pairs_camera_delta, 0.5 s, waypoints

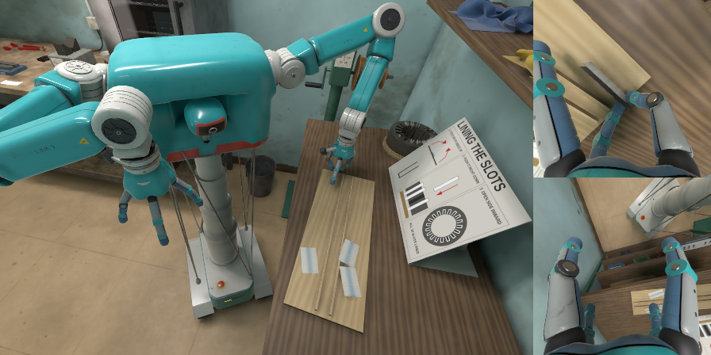R -209 64 521, -3 70 71, 95 -19 24, 126, tips 0 -73 123, 72 0 123, 0 72 123, -72 0 123. L 270 -34 990, -5 71 70, -92 -30 25, 6, tips 0 16 124, 98 0 106, 0 -3 122, -99 0 106. Base. Camera 1605, 3 -71 -71

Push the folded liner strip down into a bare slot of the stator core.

R: position x=+0 y=+0 z=+0 thumb thumb_x=+0 thumb_y=+0 thumb_z=+0 index index_x=+0 index_y=+0 index_z=+0 middle middle_x=+0 middle_y=+0 middle_z=+0 ring ring_x=+0 ring_y=+0 ring_z=+0 | L: position x=+35 y=-54 z=-27 rotation rx=+5.3 ry=+1.5 rz=-1.3 grip=-6 thumb thumb_x=+0 thumb_y=-12 thumb_z=-2 index index_x=-1 index_y=+0 index_z=+1 middle middle_x=+0 middle_y=-3 middle_z=+0 ring ring_x=+1 ring_y=+0 ring_z=+0 | base forward=+0 left=+0 turn_left=+0.0
